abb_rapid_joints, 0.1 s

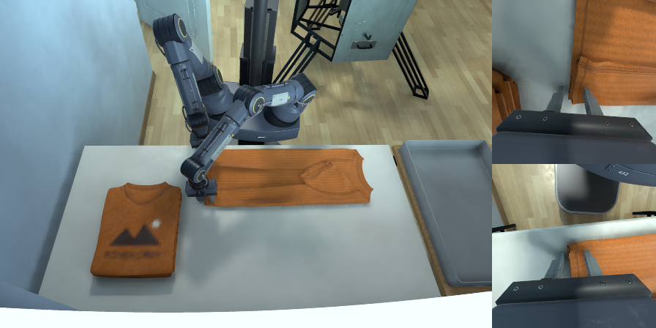R joints -13 21 -7 131 -20 32 16, 323 -161 16, -1 12 -99, -14 98 12, 39. L joints -46 79 -29 42 7 78 41, 544 -131 15, -2 12 -99, -13 98 12, 37. Torso joints 418. Base. Camera 1083 46 1132, -55 -3 -84, -11 99 3
T_ROB_R: MoveAbsJ [-12.8,20.8,-7.0,131.3,-20.4,31.8,15.8], vmax, fine, tool0;
T_ROB_R: g_MoveTo 39.2;
T_ROB_L: MoveAbsJ [-45.7,79.5,-29.0,42.4,7.5,77.5,40.6], vmax, fine, tool0;
T_ROB_L: g_MoveTo 37.3;
Set_torso [418.1];
Set_base [0.0,0.0,0.0];

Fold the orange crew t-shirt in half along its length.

T_ROB_R: MoveAbsJ [-11.3,21.0,-5.9,131.3,-18.6,31.3,14.0], vmax, fine, tool0;
T_ROB_R: g_MoveTo 34.2;
T_ROB_L: MoveAbsJ [-45.8,79.8,-29.4,42.3,6.9,78.3,40.7], vmax, fine, tool0;
T_ROB_L: g_MoveTo 34.4;
Set_base [-0.3,0.1,0.0];
